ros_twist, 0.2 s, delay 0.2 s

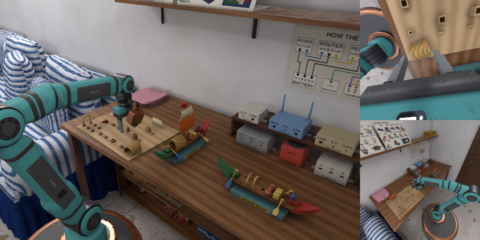R 395 73 912, 0 -1 -100, 100 2 0, 62. Base. Camera -299 -938 1609, 63 61 -48, 69 -73 -1

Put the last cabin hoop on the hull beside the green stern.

twist: {linear: {x: -0.002, y: 0.241, z: -0.006}, angular: {x: 0.00, y: 0.00, z: 0.00}}
gripper: {position: 0.062}
cmd_vel: {linear: {x: 0.000, y: 0.000}, angular: {z: 0.00}}
